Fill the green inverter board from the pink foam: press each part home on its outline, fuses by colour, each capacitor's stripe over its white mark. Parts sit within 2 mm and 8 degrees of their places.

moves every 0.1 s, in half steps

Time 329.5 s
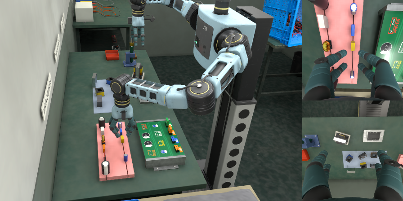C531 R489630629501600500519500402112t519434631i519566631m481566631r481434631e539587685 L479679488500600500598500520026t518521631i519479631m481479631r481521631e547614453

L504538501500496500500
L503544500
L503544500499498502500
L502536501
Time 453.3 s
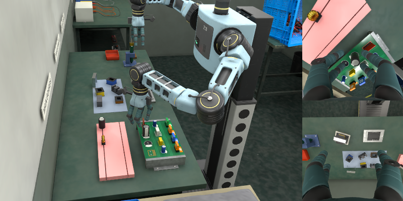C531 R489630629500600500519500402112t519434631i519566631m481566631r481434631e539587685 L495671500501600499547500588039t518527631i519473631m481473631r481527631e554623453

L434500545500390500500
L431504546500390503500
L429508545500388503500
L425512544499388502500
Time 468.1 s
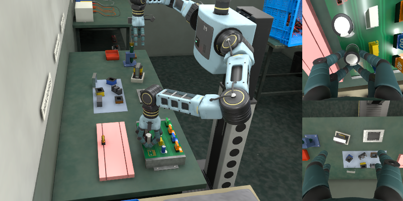C531 R489630629500600500519500402112t519434631i519566631m481566631r481434631e539587685 L506684479497600499600503494028t518521630i519477630m481495630r481509630e573614442

Lt500510500i500490500m500481501r500516501
L501500498i500492500m500481501r500516501
Lt500502501i500498501m500484501
Li500503500m500491500r500507500
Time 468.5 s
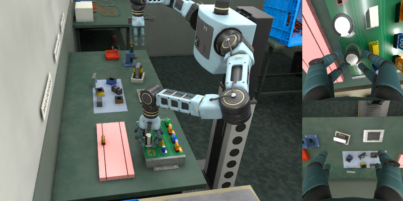C531 R489630629501600500519500402112t519434631i519566631m481566631r481434631e539587685 L506684479497600499600503494044t518529630i519469630m481478631r481523631e573614442

hold
Li500502500r500502500
hold
hold
L502486501
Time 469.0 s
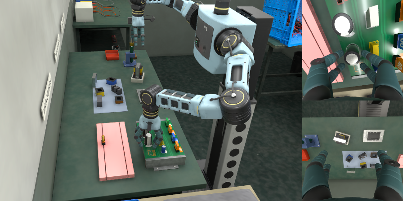C531 R489630629501600500519500402112t519434631i519566631m481566631r481434631e539587685 L506684479497600499600503494038t518527631i519473631m481473631r481527631e573614442

L502470501
L490448503500498500500
L472436504500496500500
L434444508500490500500
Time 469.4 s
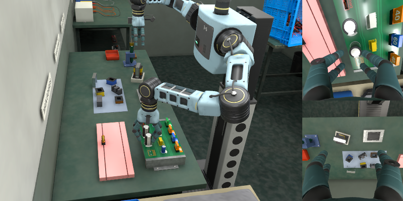C531 R489630629500600500519500402112t519434631i519566631m481566631r481434631e539587685 L503675479497600499600503496040t518528632i519473631m481473631r481527631e571612442

L399462512500484497500
L368488516500480497500
L357506518501478498500
L362522517500480500500
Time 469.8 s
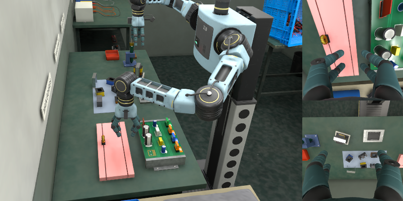C531 R489631629500600500519500402112t519434631i519566631m481566631r481434631e539587685 L480673482500600500600500508038t518527631i519473631m481473631r481527631e554617451

L378530516499480502500
L400532513499484502500
L420530510499488502500
L445526507499492502500
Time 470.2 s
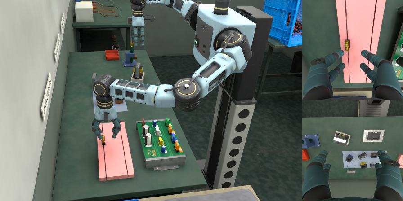C531 R489630629500600500519500402112t519434631i519566631m481566631r481434631e539587685 L462679484501600500599499517038t518527631i519473631m481473631r481527631e538619465

L469522502
L487514500
hold
L501502498
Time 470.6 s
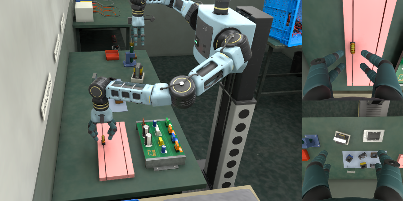C531 R489630629500600500519500402112t519434631i519566631m481566631r481434631e539587686 L459681485500600500598500518038t518527631i519473631m481473631r481527631e534619469

hold
L501500498499498502500
hold
hold
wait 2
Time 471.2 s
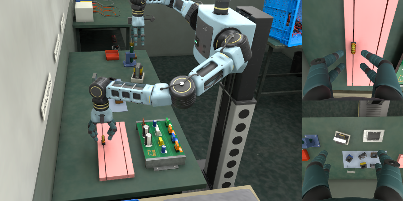C531 R489630629501600500519500402112t519434631i519566631m481566631r481434631e539587685 L459681485500600499598500519038t518527631i519473631m481473631r481527631e534619469

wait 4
L503502500502502501500t500495500i500504500m500504500r500495500
L503508500503502500500
L504514498i500504500m500504500
L504520498501502498500t500497499i500503499m500503499r500497499
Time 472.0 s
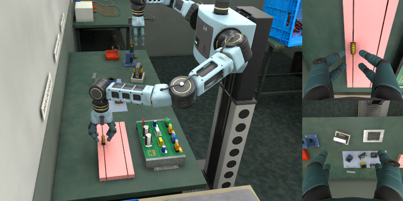C531 R489630629501600500519500402112t519434631i519566631m481566631r481434631e539587685 L459683484500600500598500518030t518522631i519476631m481477631r481522631e534619469

L504522501t500493498i500509498m500509498r500491498
L503524500500502500500t501500500i500501500m500501500r500500501
L502518501t500502501i500500501m500499501r500501501
L503514500r500504501
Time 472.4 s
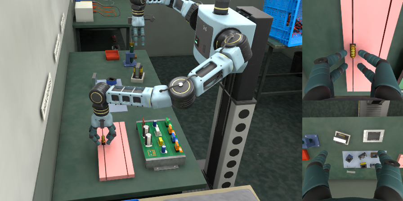C531 R489630629501600500519500402112t519434631i519566631m481566631r481434631e539587685 L459687485500600500599500517026t519521631i519479630m481479631r481520631e534620471

hold
hold
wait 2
L501502498t500494500i500505500m500505500r500495500
L501506498
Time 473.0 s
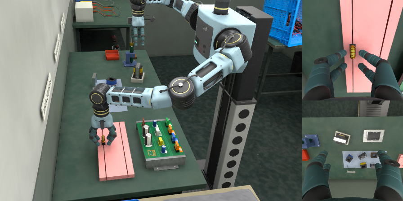C531 R489630629501600500519500402112t519434631i519566631m481566631r481434631e539587685 L459688485500600500599500517026t518521631i519479631m481479631r481521631e534621471

L503506500t500494500i500505500m500505500
L503504500t500494500i500505500m500505500r500495500
L503502500t500494500i500505500m500505500r500495500
Lt500494500i500505500m500505500r500495500
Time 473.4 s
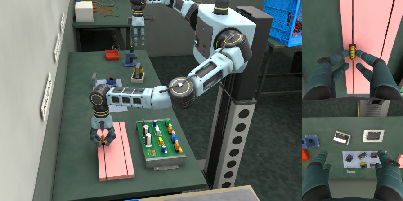C531 R489630629501600500519500402112t519434631i519566631m481566631r481434631e539587685 L459689485500600500599500517012t518513632i519485631m481485631r481515631e534621471

Lt500499499i500505500m500505500r500495500
Lt500500499i500499500m500505500r500495500
Li500500499m500505500r500495500
Lm500505500r500495500
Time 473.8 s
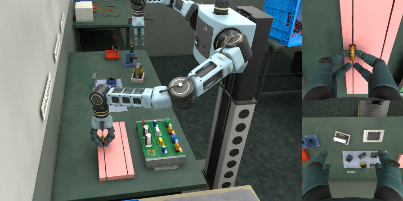C531 R489631629501600500519500402112t519434631i519566631m481566631r481434631e539587685 L459689485500600500599500517012t518513631i519485631m481490631r481510631e534621471

Lm500505500r500495500
Li500502500m500501500r500499500
L503496500t500492496i500513495m500511494r500489494
L503490500t500485493i500523489m500521487r500479487
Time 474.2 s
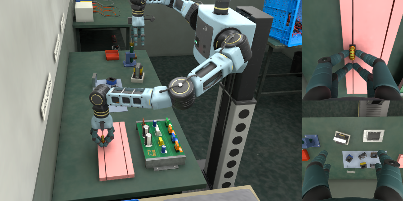C531 R489630629501600500519500402112t519434631i519566631m481566631r481434631e539587685 L459689485500600500599500517010t518512631i519486631m481494631r481507631e534621471

L503482500t500480490i500529484m500527482r500473482
L503474500t500482491
L503472500
L503474500
